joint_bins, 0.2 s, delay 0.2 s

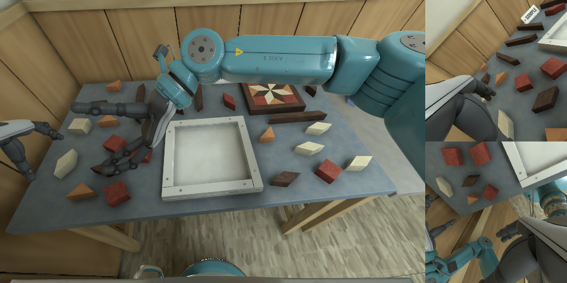R joints 98 9 -92 93 -39 49 -47, 327 190 280, -44 89 11, -26 -1 -96, 96, tips 15 -12 123, 21 106 124, 4 106 125. L joints 10 33 31 132 45 -106 3, 388 409 143, 0 0 -100, -100 0 0, 96, tips 15 12 123, 21 -106 124, 4 -106 125. Torso joints 310. Base. Camera 142 0 518, 61 0 -80, 0 -100 0

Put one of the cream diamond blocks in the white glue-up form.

118 142 140 138 183 77 137 255 128 128 128 128 128 128 128 128 128 128 128 128 128 128 128 128 255 128 128 128 128 128 128 128 128 128 128 128 128 128
